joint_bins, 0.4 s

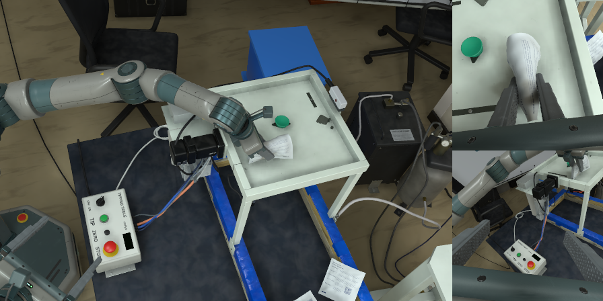R joints 102 32 -51 73 -49 89 -11, 607 -83 617, -10 87 -48, 94 -8 -33, 128. L joints 112 29 -92 44 -112 91 56, 853 467 439, 39 39 -83, 71 -71 0, 28. Torso joints 604. Camera 994 -334 1571, -18 54 -82, 89 44 10

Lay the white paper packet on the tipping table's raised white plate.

128 128 128 128 128 128 128 255 128 128 128 127 128 128 127 126 128
